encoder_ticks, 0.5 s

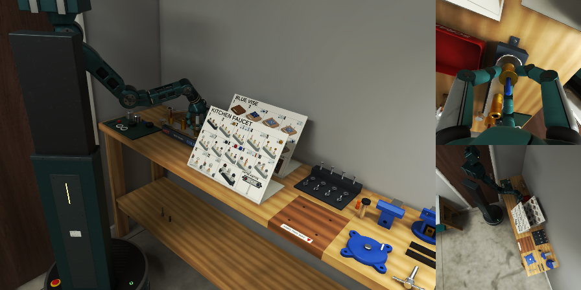R joints 73 32 73 12 -66 163, 257 -512 99, 1 0 -100, -55 84 0, 30, tips 0 -23 151, 20 12 151, -21 12 152. Torso joints 833. Base. Camera -1285 -526 791, 89 -6 -45, -4 -100 5
2880,2413,2874,2182,1295,3899,30,0,-23,151,20,12,151,-21,12,152,833,0,0,2048

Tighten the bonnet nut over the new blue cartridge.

2929,2490,2735,2445,1142,3397,34,0,-25,151,22,13,151,-22,13,152,833,0,0,2048
